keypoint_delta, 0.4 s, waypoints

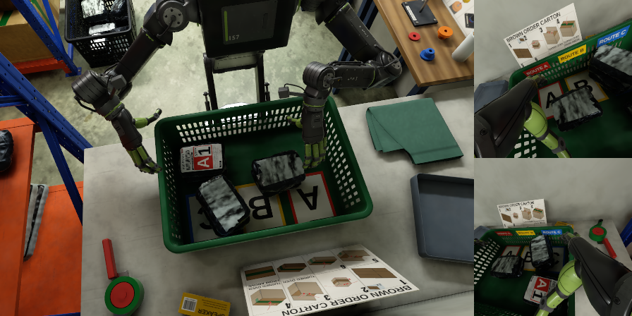R -210 758 391, 70 70 15, 5 16 -99, 96, tips 16 -37 106, 21 130 107, 4 131 108, -13 131 104, -31 124 85. L 175 846 427, -26 96 4, -29 -12 95, 96, tips 15 34 108, 21 -127 108, 4 -128 110, -13 -129 106, -30 -124 85. Base. Camera 1087, -1 91 41, 100 1 0

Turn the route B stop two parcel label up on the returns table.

R500500500i500500500m500500500r500499500l500501499 L482570491538518492525497487t500500499m500500500l500500499 B500500500
